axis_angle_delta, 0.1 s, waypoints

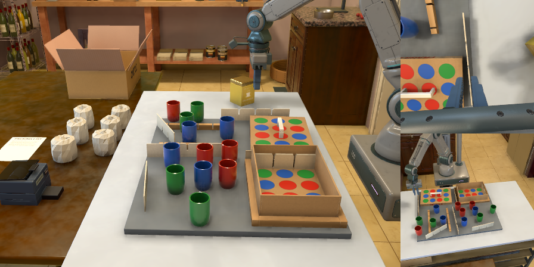R 467 -282 153, 0 0 -100, 1 -100 0, 14. Base. Camera 613 1116 632, 3 -90 -43, -100 -4 0

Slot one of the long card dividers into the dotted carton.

position: 0.0 -0.1 -2.5; rotation: -0.31 -0.33 -0.89 0.8
base: 0.0 0.0 0.0
